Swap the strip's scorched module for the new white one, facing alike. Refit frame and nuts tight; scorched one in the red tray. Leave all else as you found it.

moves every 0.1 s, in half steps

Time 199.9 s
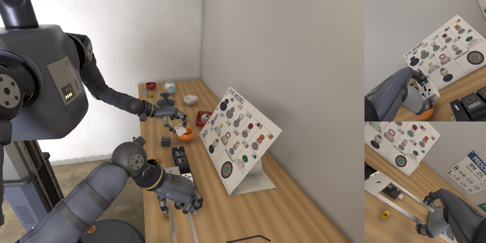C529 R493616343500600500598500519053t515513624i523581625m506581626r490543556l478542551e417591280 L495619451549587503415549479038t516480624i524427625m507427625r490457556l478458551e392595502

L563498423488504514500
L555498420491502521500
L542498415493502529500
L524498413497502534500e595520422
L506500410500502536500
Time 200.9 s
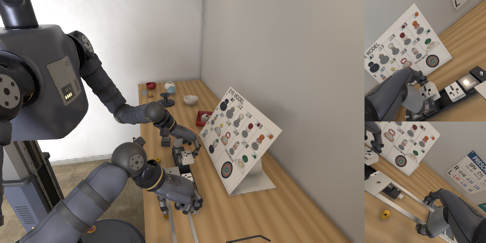C529 R493616343500600500598500519053t515513624i523581625m506581626r490543556l478542551e417591280 L500626409503600499402503479038t516480624i524427625m507427625r490457556l478458551e428607465

L488536486501500506500
L495530495
L498526500
L500520500
L500512500
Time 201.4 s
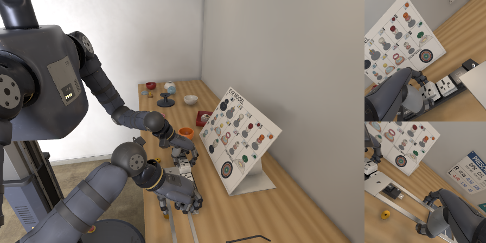C529 R493616343500600500598500519053t515513624i523581625m506581626r490543556l478542551e417591280 L498634407500600500402500479038t516480624i524427625m507427625r490457556l478458551e426609463

L500506500
hold
hold
hold
L500502502
L500504502500502500500
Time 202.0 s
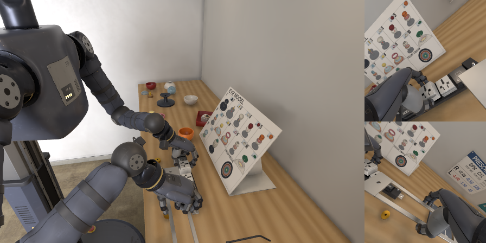C529 R493616343500600500598500519053t515513624i523581625m506581626r490543556l478542551e417591280 L498635407500600500402500479038t516480624i524427625m507427625r490457556l478458551e425609464

L500506502500504500500
L500508500
L500510500500502500500
L500508500
Rt503525496 L500508500
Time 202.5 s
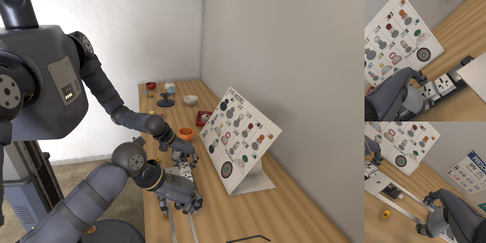C529 R493616343500600500598500519053t515513624i523581625m506581626r490543556l478542551e417591280 L499637407500600500402500482038t516480624i524427625m507427625r490457556l478458551e425609464

L500510500t501471491
L498510500
L498510502
L500508502
L500508500
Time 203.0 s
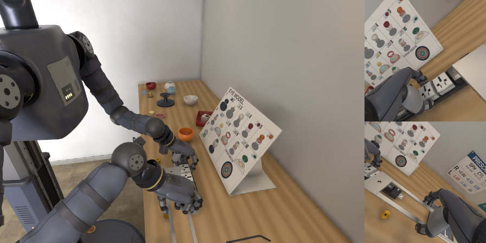C529 R493616343500600500598500519052t516513624i523581626m506581626r490543556l478542551e417591280 L499640407500600500402500482038t515480624i524427625m507427626r490457556l478458551e424609465

L500506500
hold
Rt500524496
hold
hold
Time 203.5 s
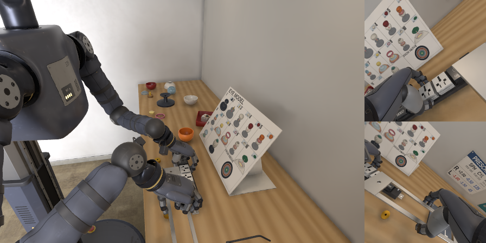C529 R493616343500600500598500519052t515513624i523581626m506581626r490543556l478542551e417591280 L499640407500600500402500482038t515480624i524427625m507427625r490457556l478458551e424609464

L500502502t501485497i499508498m500507498
Lt500499500i500501500m500501500
Lt500501500i500498500m500498500
Lt500502500i500497500m500497500
Lt500503500i500496500m500496500
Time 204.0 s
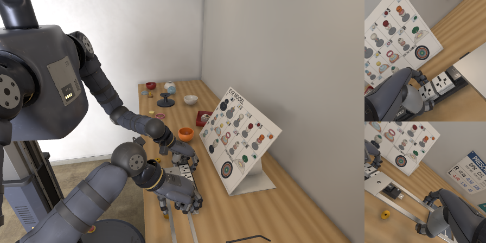C529 R493616343500600500598500519052t515513624i523581626m506581626r490543556l478542551e417591280 L499641407500600500402500482043t515483624i524425625m507425625r490457556l478458551e423609465

L498496500t500507500i500493500m500492500r500501502l500501501
L498486500t500508500i500492500m500491500r500500504l501503503
L500472500t500505500m500494500r500502506l500501504
L499458506r500501503l500501503
L498450516r500500502l501501505
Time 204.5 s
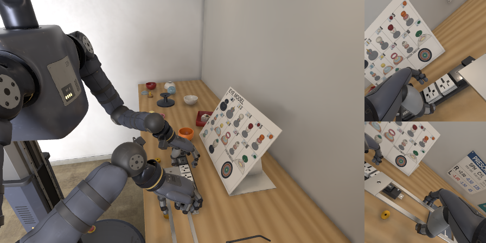C529 R493616343500600500598500519052t515513624i523581626m506581626r490543556l478542551e417591280 L498634408500600500402500482059t515491624i524416625m507416626r490459561l478460555e424609465

L492452539500502500500r500500502e507488533
R500498502 L488460561500504500500t500499500l501500504
R500500512 L483474584500506500500r500500502l500500502
R502502525 L479484598500506500500r500500502
R503504545 L478488604500506500500
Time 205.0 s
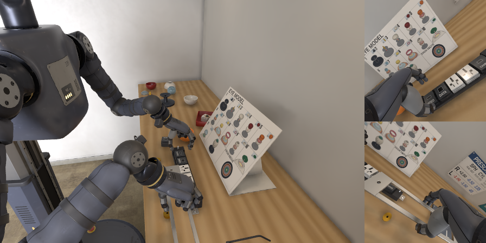C529 R493617346500600500598500519052t515513624i523581626m506581626r490543556l478542551e418592282 L494626428501600500401501486059t515490624i524416625m507416626r490459565l479461559e420605480

R504506563 L477490606500506502500m500501500r500501501
R505508582500498500500 L477490606500506502500r500501501e449454595
R508508594 L479490606500504500500e447442595
R507510600 L479490606500504500500
R507510600 L478490604500506500500
